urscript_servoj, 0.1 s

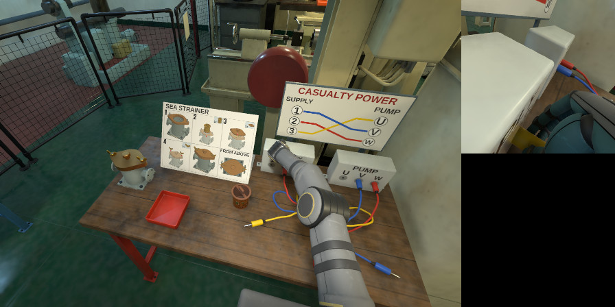R joints -6 76 23 42 110 -71 -41, 670 38 61, 37 -1 -93, -1 -100 1, 12, tips 9 26 104, 17 50 105, 3 51 105. Torso joints 579. Base. Camera 15 178 755, 70 17 -69, 24 -97 0
servoj([-0.1129, 1.3303, 0.3981, 0.7349, 1.9201, -1.2312, -0.7154])
rq_move(216)
set_thumb([0.009, 0.026, 0.104])
set_index([0.017, 0.050, 0.105])
set_middle([0.003, 0.051, 0.105])
set_torso([0.579])
set_base([0.000, 0.000, 0.0000])

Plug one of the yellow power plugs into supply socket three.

servoj([-0.1241, 1.3645, 0.4008, 0.6730, 1.9188, -1.2270, -0.7415])
rq_move(255)
set_thumb([0.020, 0.069, 0.074])
set_index([0.016, 0.020, 0.087])
set_middle([0.004, 0.033, 0.095])
set_base([0.000, 0.000, 0.0001])
